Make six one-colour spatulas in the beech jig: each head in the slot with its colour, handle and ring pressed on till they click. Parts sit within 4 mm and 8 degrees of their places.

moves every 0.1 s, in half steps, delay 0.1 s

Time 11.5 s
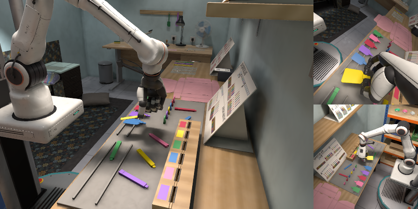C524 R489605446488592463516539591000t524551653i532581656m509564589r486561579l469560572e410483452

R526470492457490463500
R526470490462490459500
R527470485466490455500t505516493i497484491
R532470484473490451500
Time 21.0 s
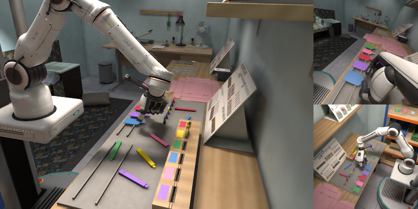C524 R486615467467594508524500597011t525544654i525590656m509562605r486557594l470555584e425493447

R497498500
hold
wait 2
R499504499
R497512497
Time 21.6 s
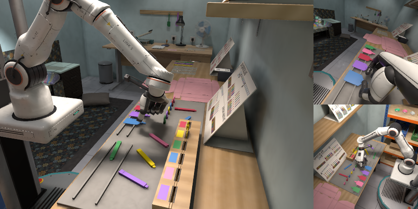C524 R486615467467594508524500597011t525544654i525590656m509562605r486557594l470555584e425493447

R496524498499500501500
R496532498
R497534500
R499526499
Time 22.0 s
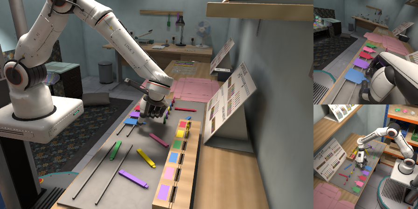C524 R486620467466594508524501597011t525544654i525590656m509562605r486557594l470555584e427495447

R499516499
R497508500
R499502501
hold
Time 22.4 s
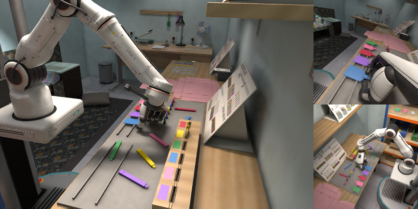C524 R486625467466594508524501597011t525544654i525590656m509562605r486557594l470555584e429497446

hold
hold
Rt500505500i501495500
Ri501490500
Ri501495500
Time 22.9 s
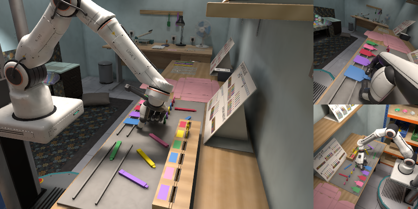C524 R486625467467594508524501597007t525546655i525588656m509562605r486557594l470555584e430497446

Rt500502500i501495500
Rt500501499i500497499
Rt501508496i502490495m500500497r500501497l500501497
Rt502515492i503485491m500499495r500500496l501500496
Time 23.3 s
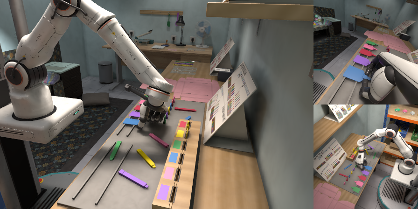C524 R486625467467594508524501597002t525548654i526582656m509562604r486557593l470556584e429497446

Rt502517492i503484491r500500496l501501496
Rt502518492i503483491m500500495r500500496l501501496
Rt502517493m500500495r500500496
Rr499500496l500501497
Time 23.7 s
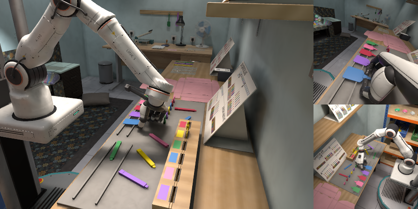C524 R486625467467594508524501597000t524550653i531580656m509561598r487557587l470557578e429497446

Rm500500496r499501496l500501497
Rm500500496r500501496l500501497
hold
R499496499t504516492m500501497r500501497l500501497
